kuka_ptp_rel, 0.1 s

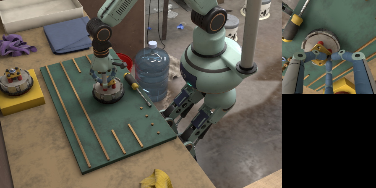R joints -4 24 99 -1 48 -9, 480 34 104, -1 0 -100, 97 24 -1, 15, tips 0 -16 133, 13 8 133, -13 8 133. Torso joints 228. Base. Camera 785 989 940, -33 -67 -67, -90 44 0

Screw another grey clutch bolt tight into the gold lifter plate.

PTP_REL {A1 0.08, A2 -0.05, A3 0.08, A4 0.25, A5 -0.14, A6 -12.11}
GRIP(15.0)
